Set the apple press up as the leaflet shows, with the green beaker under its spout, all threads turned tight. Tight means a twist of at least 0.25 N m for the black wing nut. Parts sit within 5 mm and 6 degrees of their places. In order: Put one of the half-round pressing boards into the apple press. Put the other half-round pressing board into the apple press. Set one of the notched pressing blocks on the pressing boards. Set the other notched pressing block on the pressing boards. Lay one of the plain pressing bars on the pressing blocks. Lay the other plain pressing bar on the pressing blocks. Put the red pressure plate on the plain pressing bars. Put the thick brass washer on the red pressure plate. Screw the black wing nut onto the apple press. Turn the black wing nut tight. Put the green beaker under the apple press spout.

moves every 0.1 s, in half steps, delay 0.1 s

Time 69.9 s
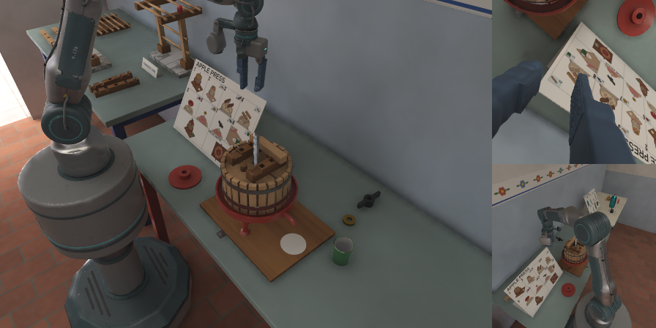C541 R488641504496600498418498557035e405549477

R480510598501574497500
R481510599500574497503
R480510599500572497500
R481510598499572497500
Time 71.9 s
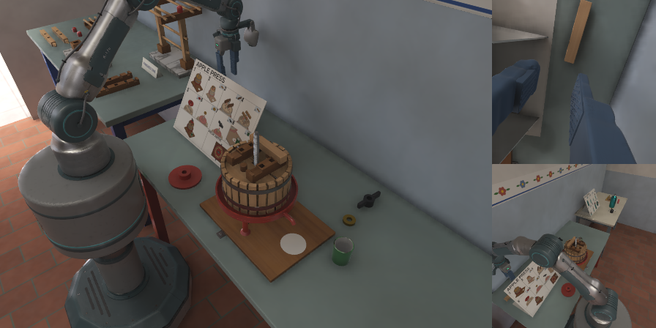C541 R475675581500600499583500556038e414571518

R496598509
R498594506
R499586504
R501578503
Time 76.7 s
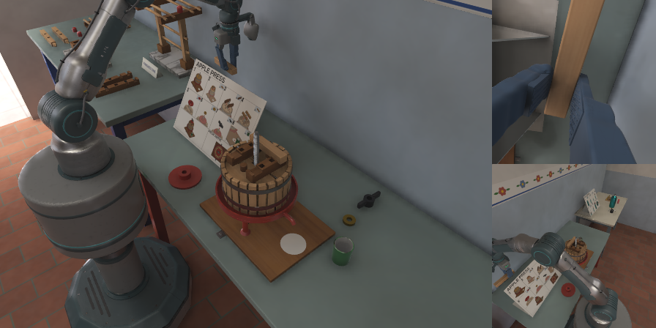C541 R475660579500600500583500556024e411565512

R485430419
R475458398499498502500
R470474383
R471488376496498502500
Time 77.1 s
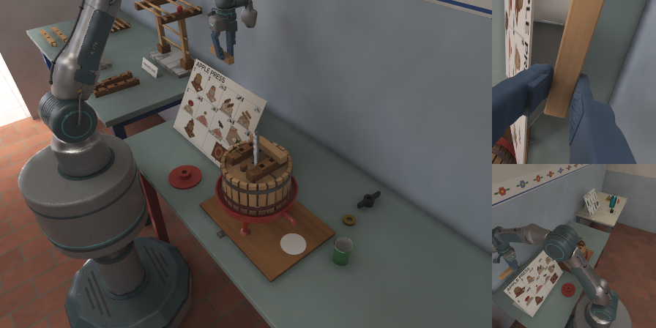C541 R473648565500600501583500556024e406557503

R474492375
R480496377496498502500
R485496375
R492496372499498502500
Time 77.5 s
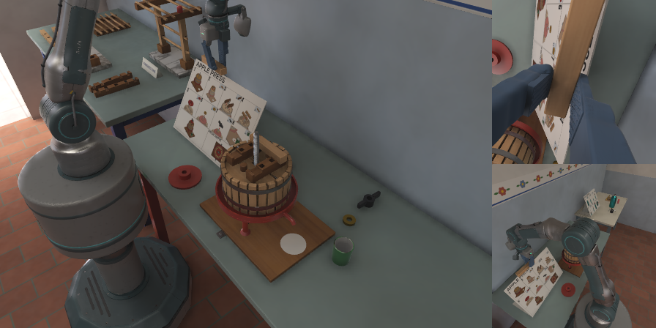C541 R467646541499600499582501557024e397548488

R495496372499498502500
R499498374
R502498374496498502500
R507498374
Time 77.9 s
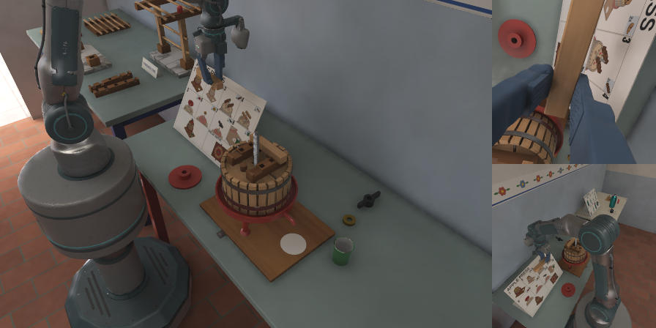C541 R466646515498600500582502558024e390543476

R511498372497498500500
R518498374497498500500
R521496374
R525498376496498502500
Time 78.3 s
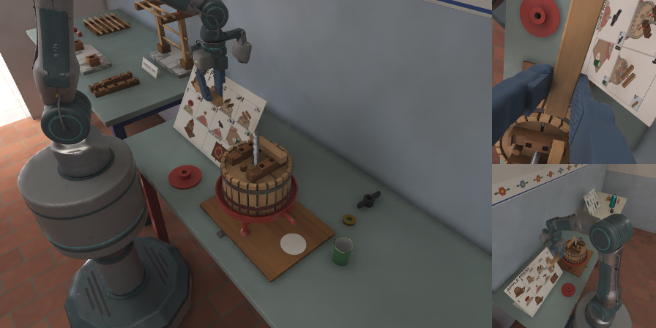C541 R468646490497600499581503559024e387542469

R529498377
R534498378496496502500
R537498378
R542498379
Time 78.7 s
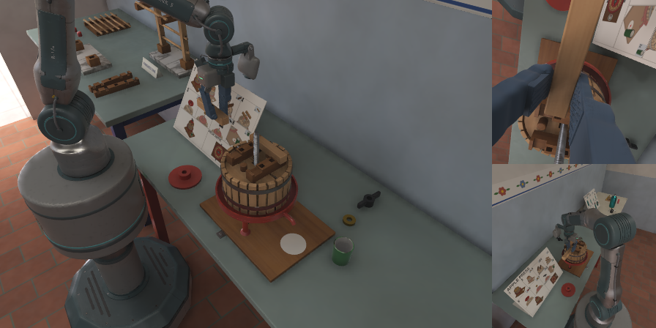C541 R474646466496600498580504560024e390542464

R547498382497498500500
R550502384
R552508388497498500500
R546522406
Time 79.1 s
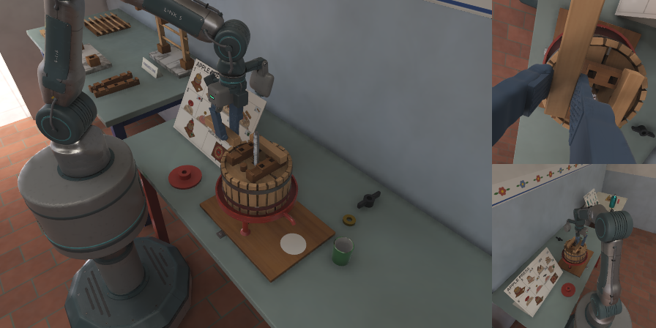C541 R483646442495600498579505562024e399545457

R540534430497498500500
R534538471494498501500
R530534504493500505500
R530526524492500507500
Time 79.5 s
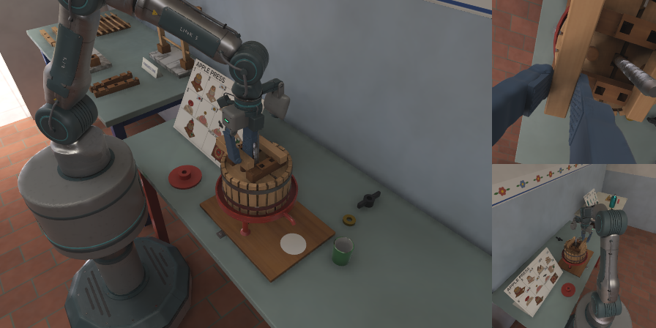C541 R491652428494600497578507562024e410551451

R527520524495500506500
R516510515
hold
hold
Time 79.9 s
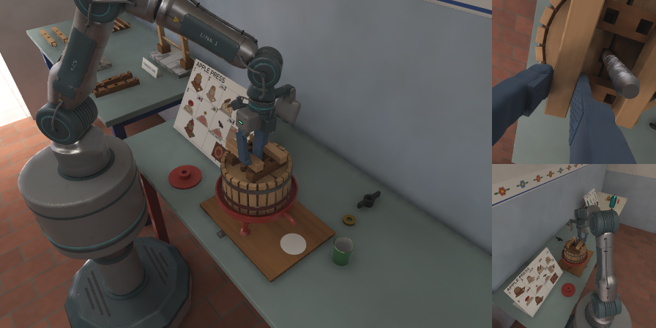C541 R497657432490599493578513562024e417555453

hold
R499498502
hold
hold
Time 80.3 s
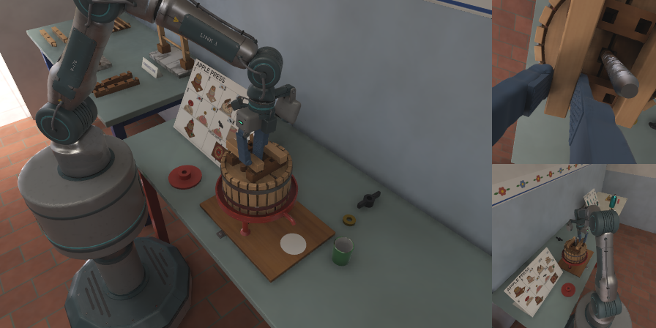C541 R497657432490599493578512562024e418555453

R495498503
hold
hold
R499496502
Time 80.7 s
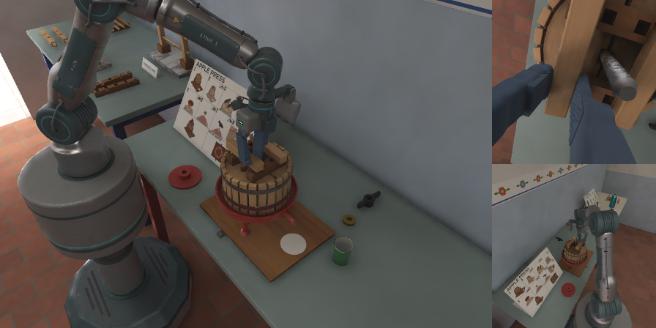C541 R496657432490599493578512562024e417555453

hold
hold
R497502500
R499508502498500499500
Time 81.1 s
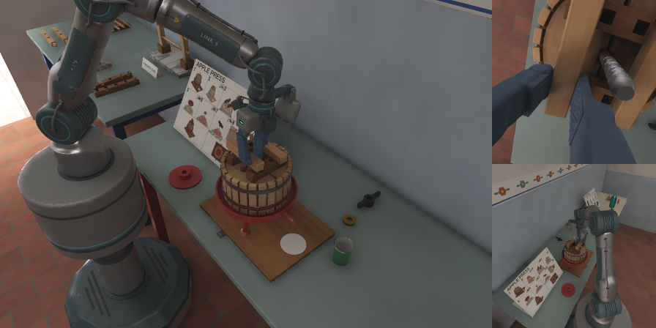C541 R497657433490599493578512562024e417555453

R499510502
R499508502
R500506503
R502504504
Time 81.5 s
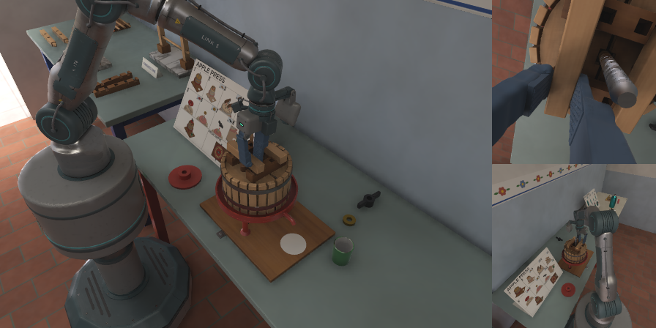C541 R497659433490599492578512562024e418555453

R500504503505500494500
R497504500510500488500
R494504498513500484500
R494502498511500486500
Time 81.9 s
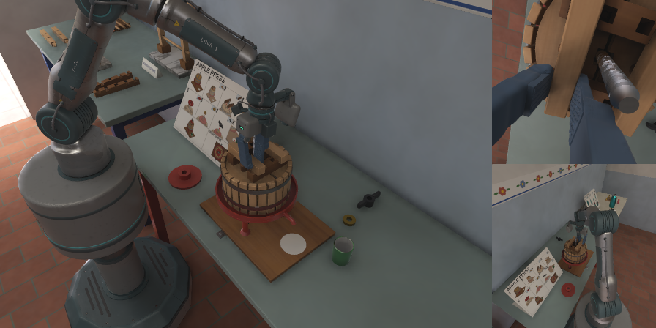C541 R497661433495600497578506562024e416554452

R496500499508500491500
hold
hold
R497500500498500499511
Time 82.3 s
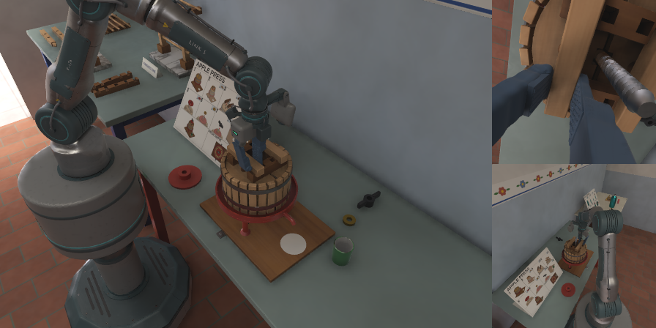C541 R497661433501600501578499562024e414553451

hold
hold
hold
hold
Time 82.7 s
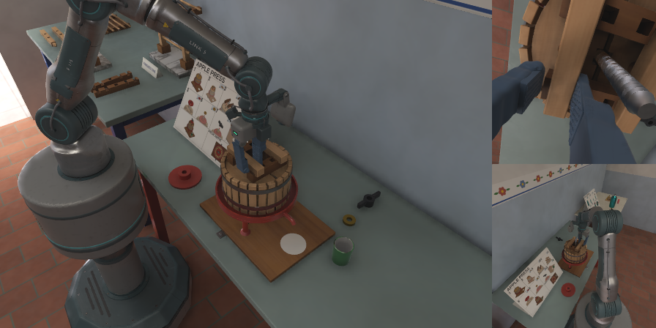C541 R497662433501600501578498562035e414553451

R499494502500500500500
R500490503
R500476503
R499462502
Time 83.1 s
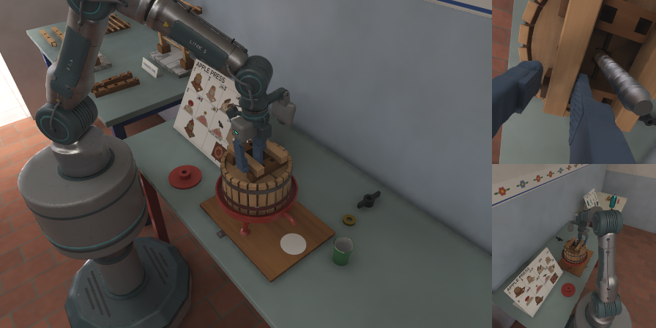C541 R497660433501600501578499562035e414553452

R497436500
R497418500
R495410503
R490416510
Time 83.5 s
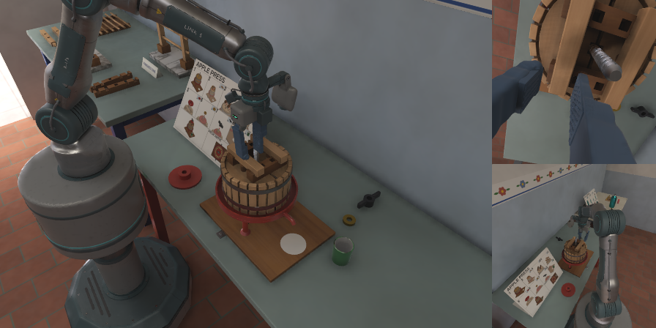C541 R497648433502600501578498562035e410551452

R470438527
R447464550500502500500
R426492569
R418512578499502502522
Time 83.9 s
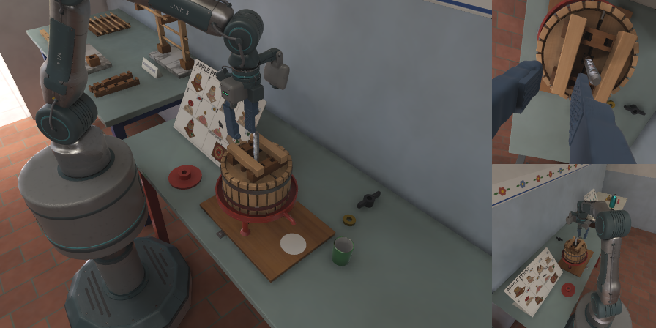C541 R489638442502600501579498561035e398545457

R414528580500502503500
R415534579
R416536579502502501500
R416538579
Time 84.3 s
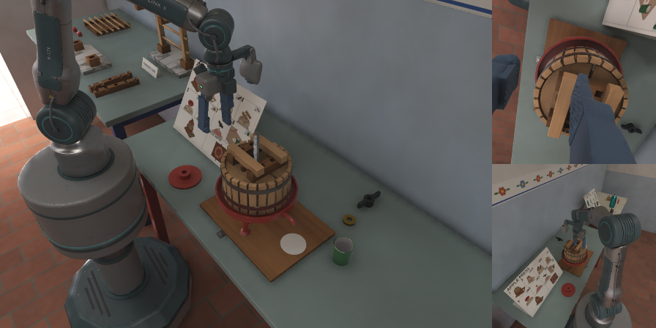C541 R474643456501600500580499561057e388542461

R416540579502502501500
R418542578502502501500
R416542577502502501500
R417542578502502501500
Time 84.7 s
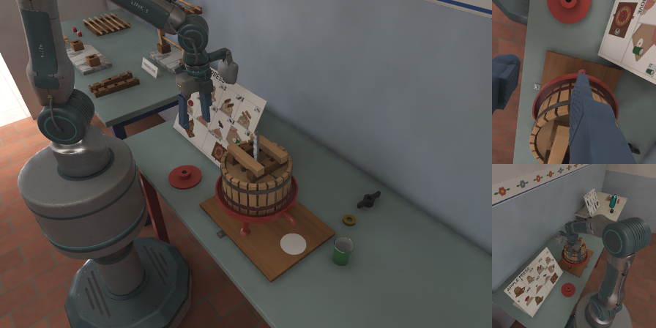C541 R458652472501600500580500559057e377540464

R417540578502502501500
R422538575502502501500
R439530559502502501500
R459520539
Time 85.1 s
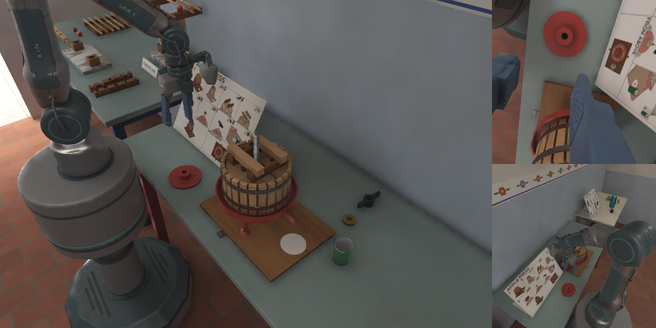C541 R442661487500600499581500558057e370539465

R479508519
hold
hold
hold
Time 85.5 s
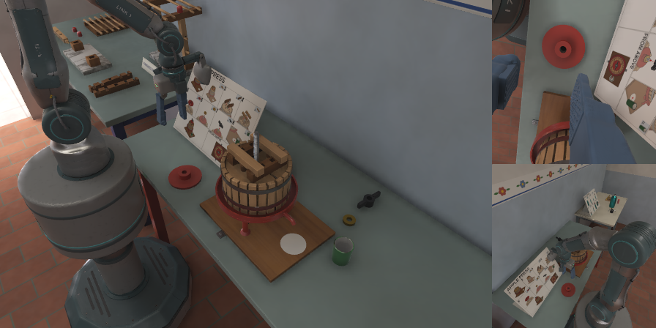C541 R438662490500600500582500558057e368539465

hold
hold
R498498499
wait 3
R497498500
R496498502 B500499500
R495498504 B500498500
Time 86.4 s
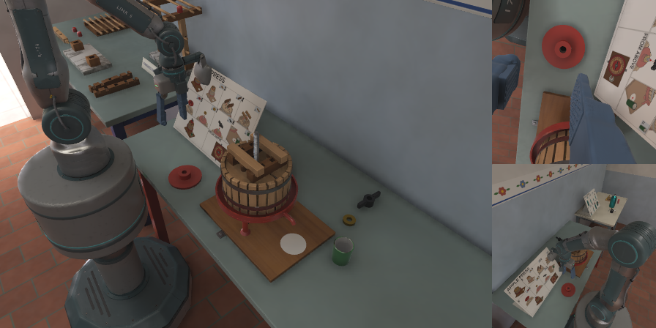C541 R438662490500600500582500558057e369539465

R495498504 B500496500
R494498505 B500496500
R493498507 B500495500
R491498509 B500495500
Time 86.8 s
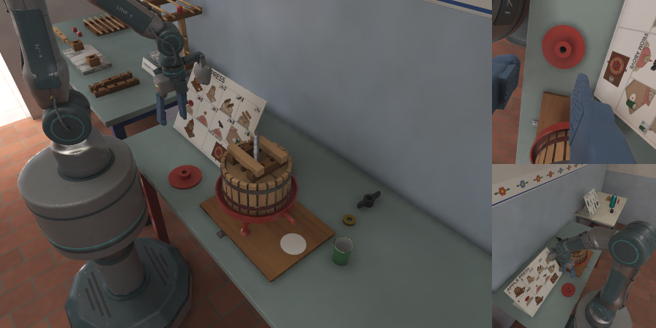C541 R438662490500600500582500558057e369539464

R491498509 B500494500
R490498510 B500493500
R489498512 B500492500
R489498512 B501492500
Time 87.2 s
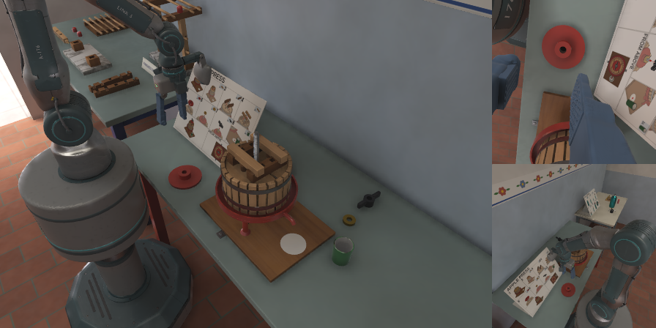C541 R438662490500600500582500558057e370539462

R488498513 B501491499
R486498517 B500490499
R486498517 B500489500
R486498517 B500489500
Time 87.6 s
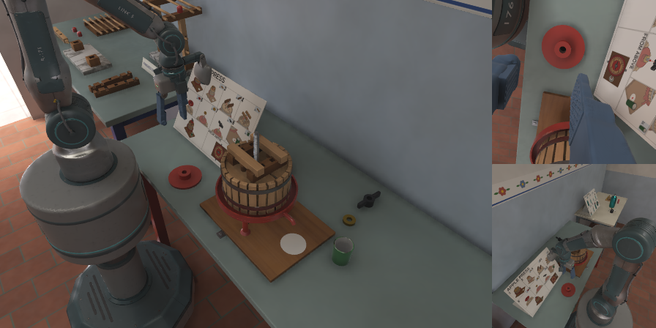C541 R438663490500600500582500558057e371539459

R484498518 B501489500
R484498518 B500488500
R483496520 B500487500
R483498520 B500486499
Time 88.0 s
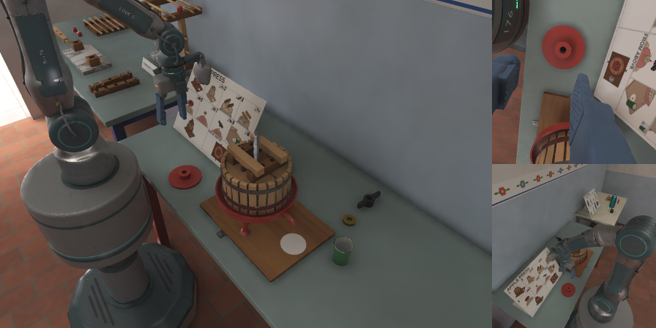C541 R438663491500600500582500558057e373539455

R482498522 B501486499
R481498523 B501486500
R480498525 B500485500
R480498525 B500484500
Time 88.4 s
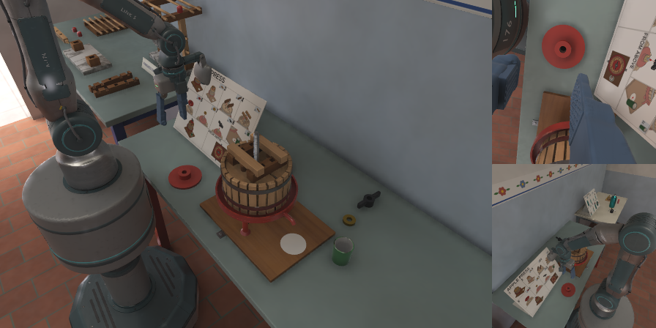C541 R438662491500600500582500558057e377539449

R480498525 B500484500
R480498525 B501484500
R479498526 B501483499
R479498526 B501483499
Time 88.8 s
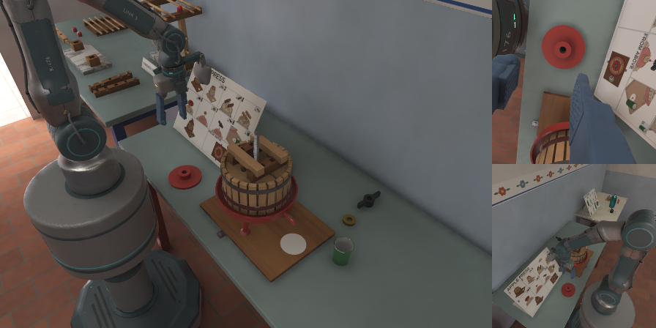C541 R438662490500600500582500558057e379539445

R479498527 B500483499
R476498527 B500482500
R476498527 B500482500
R477498528 B501482500
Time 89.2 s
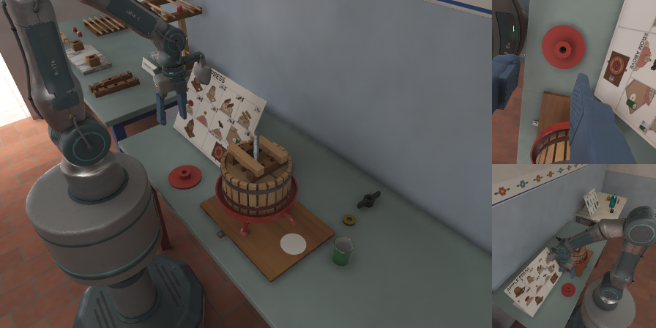C541 R438662490500600499582500557057e384539440

R478498531 B501482499
R476498530 B501481499
R476498527 B500481500
R476498527 B500481500
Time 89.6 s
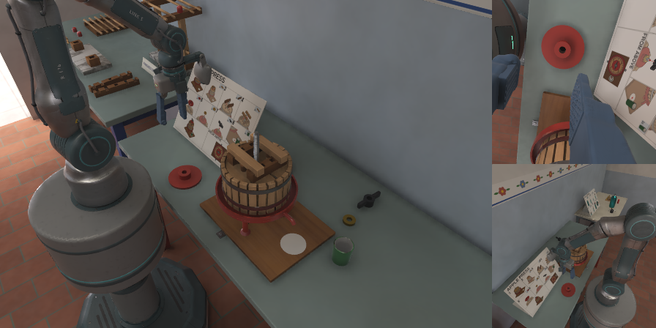C541 R438662491500600499582500557057e389539435

R476498530 B500481500
R476498530 B501481499
R476498530 B501481499
R476498530 B500481500
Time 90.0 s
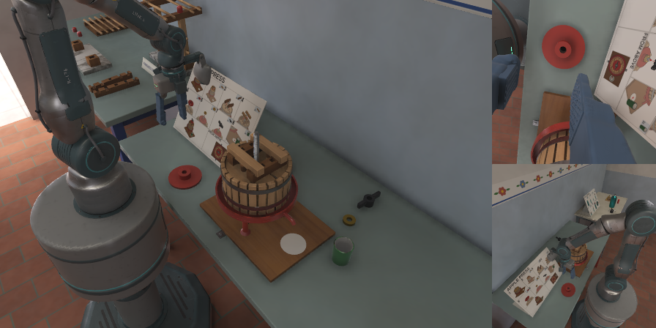C541 R438662490500600499582500557057e396539430

R476498530 B500481500
R475498529 B500481500
R478498528 B501481499
R478498528 B501481499
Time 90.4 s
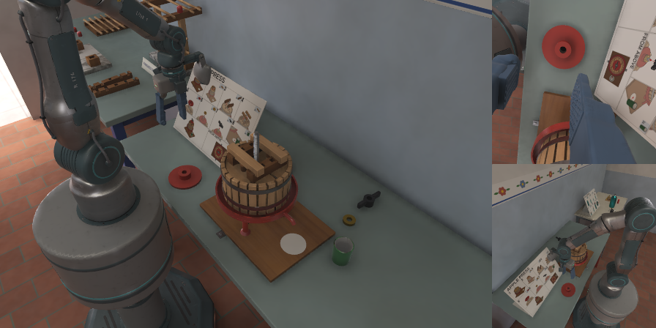C541 R438662490500600499582500557057e399539427

R478498528 B501482500
R476498527 B500482500
R476498527 B500482500
R479498527 B500482499
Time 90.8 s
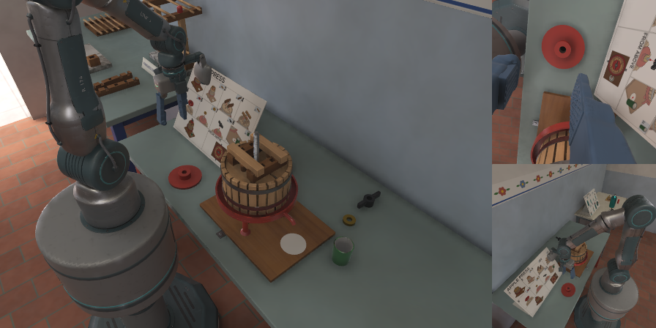C541 R438663490500600499582500557057e406540423

R480498525 B500483499
R480498525 B500483500
R478498524 B501484500
R480498525 B501484500
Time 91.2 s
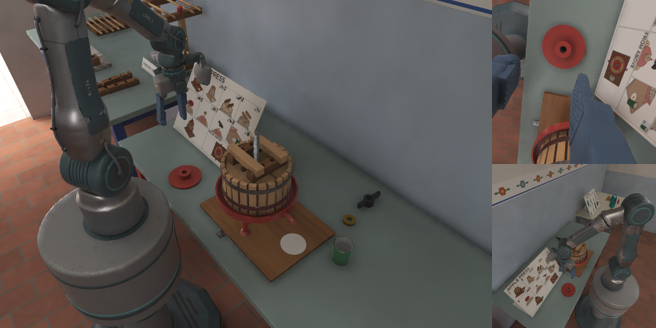C541 R438663490500600499582500557057e410540421

R481498523 B501484499
R482498522 B500484500
R482496522 B500485500
R482498522 B500486500
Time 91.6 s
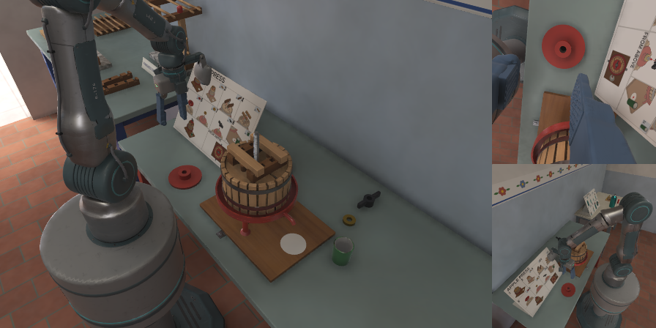C541 R439663490500600499582500557057e413540419

R482498519 B501487499
R485498518 B501487499
R485496518 B500488500
R486498517 B500488500
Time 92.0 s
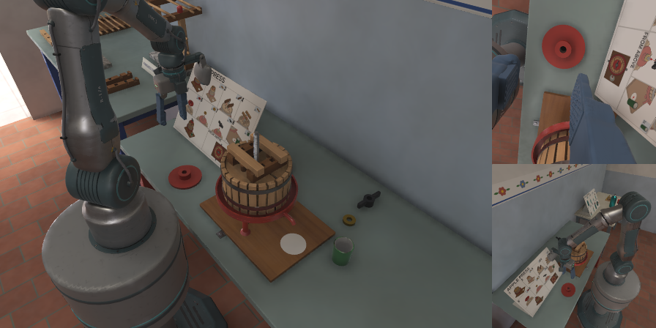C541 R439663490500600499582500557057e417541418

R484498516 B500489500
R487498515 B500489500
R488498514 B500490500
R489498512 B501491500
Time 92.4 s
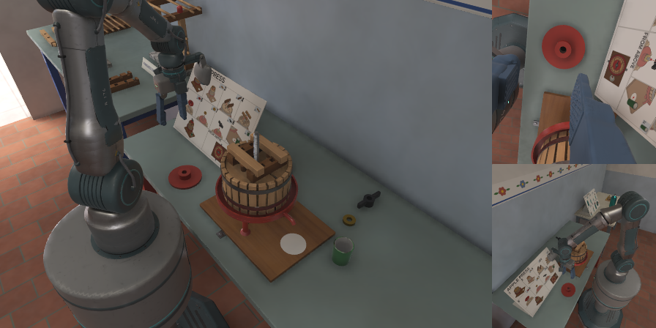C541 R438663490500600499582500557057e419541417

R490498510 B501491500
R490498510 B500492500
R491496509 B500493499
R491496509 B500494499
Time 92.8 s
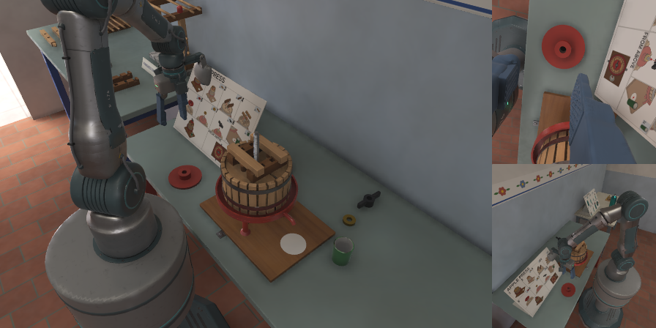C541 R439663490500600499582500557057e421542416

R493498507 B500494500
R495498504 B500495500
R496496502 B500496500
R496498502 B500497500
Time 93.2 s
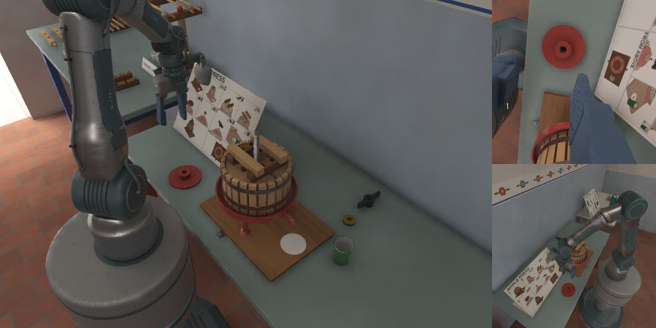C541 R439662490500600500582500557057e422542415

R496498502 B500497500
hold
R498496499
hold
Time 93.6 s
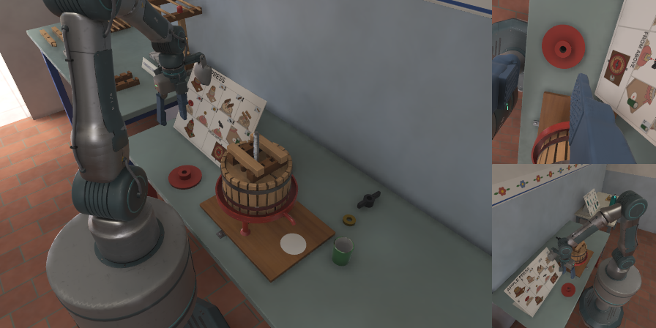C541 R439663490500600500582500557057e423542415

R498498499
hold
hold
R501516496
R501540496
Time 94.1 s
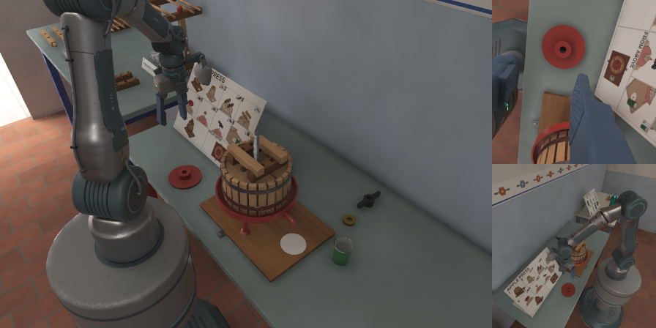C541 R439663490500600500582500557057e423542415

R502574494
R501598491
R502616490502498501500
R502618490
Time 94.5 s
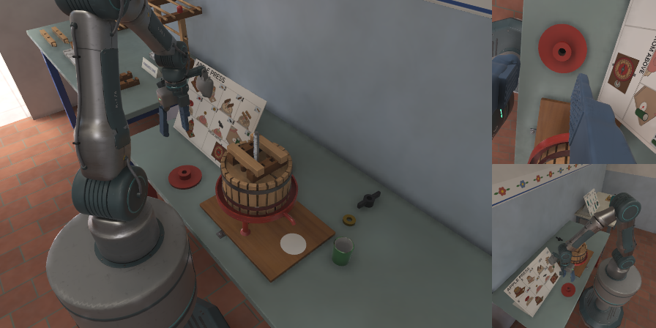C541 R439679489500600499582500557057e426547428

R503614490
R501606491
R500584493
R501558496
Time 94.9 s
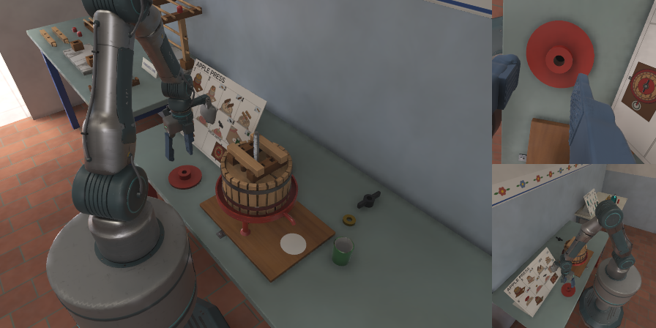C541 R440700488499600499582501557057e429554441

R500526497
hold
hold
hold
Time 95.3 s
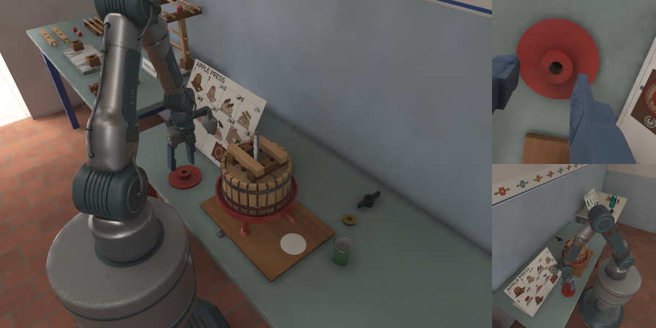C541 R440708487500600500582500557057e430558447

hold
hold
hold
R501498496
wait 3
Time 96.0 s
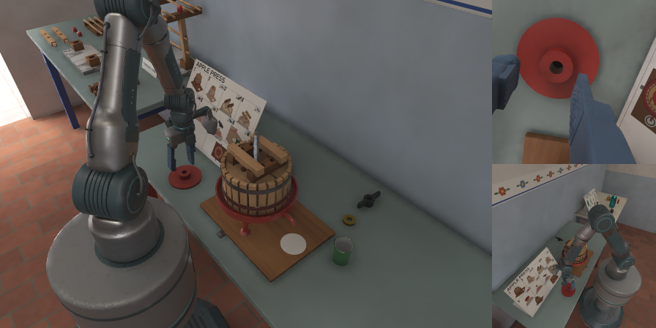C541 R440708487500600500582500557057e431558447

R498516499
R499536502500498500500
R499552502
R498550499
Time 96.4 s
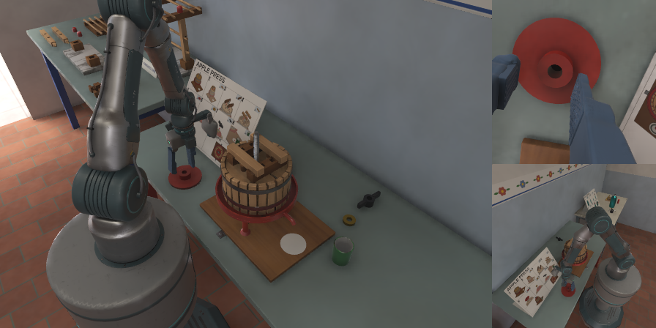C541 R440713488500600500581501558057e431560450

R496538495501500498500
R496522495501500498460
R495506496501500498460
R498500496500500500460
